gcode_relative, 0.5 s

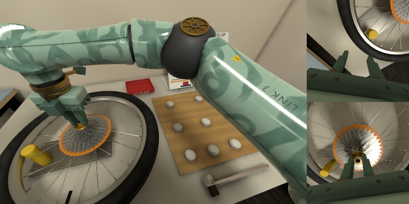R 472 150 158, 0 0 -100, -27 -96 0, 21. L 454 386 207, 0 1 -100, -77 -63 -1, 50. Base. Head -14 43. Camera 204 -20 443, 71 -18 -68, -25 -97 0

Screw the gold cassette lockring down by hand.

T1 G91 G1 X-0.1 Y-0.3 Z0.9 A0.0 B0.0 C-2.5 S35.3
